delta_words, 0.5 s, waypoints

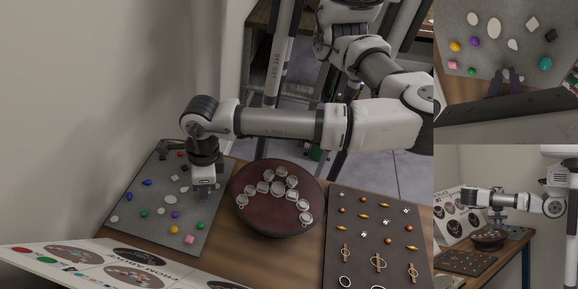R -27 552 397, 0 100 -1, -8 0 100, 16. Camera 590, 1 71 71, 100 -1 0

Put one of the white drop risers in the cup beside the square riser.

R right 54 up 66 away 1 cw 40 close 4
